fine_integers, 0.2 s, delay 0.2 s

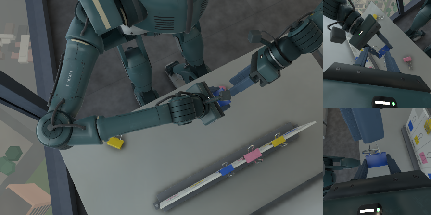R 376 -2 186, -1 71 -71, 100 0 -1, 50. L 374 23 268, 0 -71 -71, -53 60 -60, 46. Base. Camera 495 -271 1003, -21 12 -97, 47 88 1
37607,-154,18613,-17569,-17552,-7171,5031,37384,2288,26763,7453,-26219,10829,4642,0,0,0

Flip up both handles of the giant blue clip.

37639,-142,18631,-17568,-17552,-7170,4064,37349,3929,24297,-17,-28999,11946,4642,0,8,1
